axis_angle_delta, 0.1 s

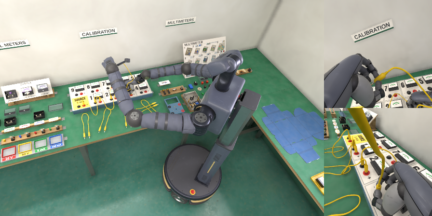R 694 17 71, -2 53 -85, 100 9 3, 1, tips 17 35 107, 19 56 110, 7 45 63, -10 43 56, -22 42 51. L 724 82 369, 12 -42 -90, -85 42 -32, 0, tips 18 -35 105, 19 -55 107, 7 -45 63, -10 -43 56, -22 -41 51. Base. Camera -13 917 1343, 25 -57 -78, -87 -49 8

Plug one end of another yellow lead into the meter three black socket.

right position: 0.0 0.0 -0.4; rotation: -0.65 0.69 -0.32 0.1; gripper: 0.0; thumb: 0.4 2.3 -1.5; index: 0.5 -2.3 -1.8; middle: 0.0 0.0 0.0; ring: -0.1 -0.1 0.1; little: 0.1 -0.1 0.1
left position: 0.0 0.0 0.0; thumb: 0.4 -1.9 -1.1; index: 0.5 2.0 -1.5; middle: 0.0 0.0 0.0; ring: 0.0 0.0 0.0; little: 0.1 0.1 0.1
base: 0.0 0.0 0.0
